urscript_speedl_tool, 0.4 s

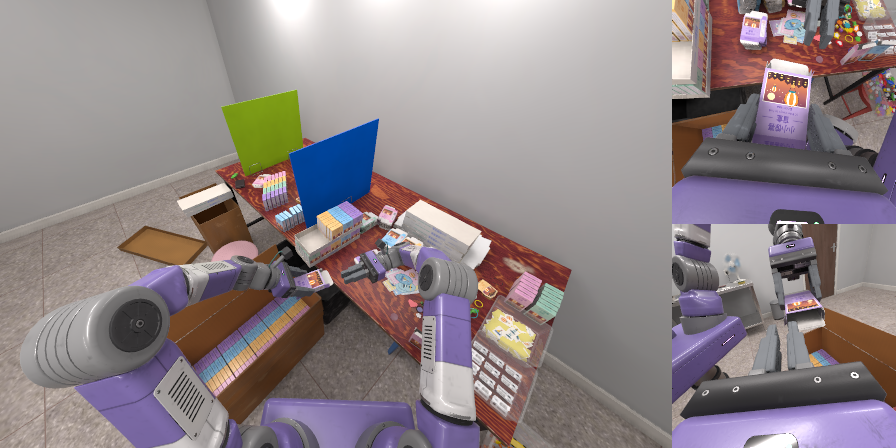R 33 639 405, -92 5 -40, -40 0 92, 14. L -98 640 384, 65 70 29, 41 0 -91, 63. Camera 895, 0 70 72, 100 0 0

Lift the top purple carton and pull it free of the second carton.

speedl(in_tool([-0.003, 0.066, 0.136, 0.00, 0.10, 0.00]), a=5) # right
rq_move(217) # right
speedl(in_tool([-0.079, 0.049, -0.071, 0.00, 0.01, 0.02]), a=5) # left
rq_move(101) # left
